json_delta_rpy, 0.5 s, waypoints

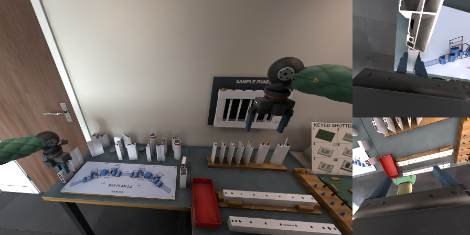R 595 -299 374, 0 0 -100, 0 -100 0, 110. L 593 650 58, 0 0 -100, -3 -100 0, 19. Base. Camera 151 9 640, 89 6 -46, 7 -100 0

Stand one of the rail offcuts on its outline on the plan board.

{"right": {"position": {"x": 0.0, "y": 0.2, "z": 0.1}, "rotation": {"roll": 0.1, "pitch": 0.0, "yaw": 0.0}}, "left": {"position": {"x": -6.6, "y": -18.2, "z": 56.8}, "rotation": {"roll": -0.1, "pitch": -0.1, "yaw": -25.0}, "grip": 0.09}, "base": {"forward": 0.3, "left": -0.2, "turn_left": 0.0}}
